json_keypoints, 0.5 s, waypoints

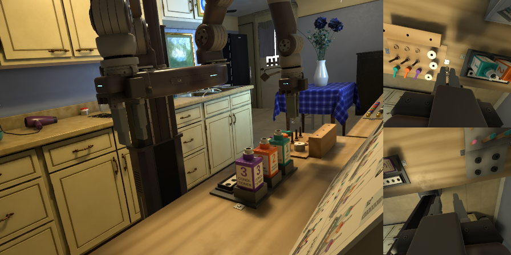R 285 -374 229, -1 1 -100, 1 -100 -1, 30. L 383 186 162, 1 2 -100, 1 -100 -2, 11. Base. Camera 715 -634 347, -69 69 -23, 72 68 -11
{"right": {"points": [285.8, -374.3, 348.6, 284.5, -348.6, 228.7, 285.2, -398.6, 228.4]}, "left": {"points": [381.6, 183.6, 281.5, 383.1, 170.2, 161.2, 382.7, 201.1, 161.8]}, "base": [0.0, 0.0, 0.000]}

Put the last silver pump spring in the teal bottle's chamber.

{"right": {"points": [285.6, -374.6, 348.5, 284.4, -348.8, 228.6, 285.2, -398.9, 228.3]}, "left": {"points": [385.9, 71.9, 309.6, 387.0, 57.6, 189.6, 386.6, 86.5, 189.7]}}
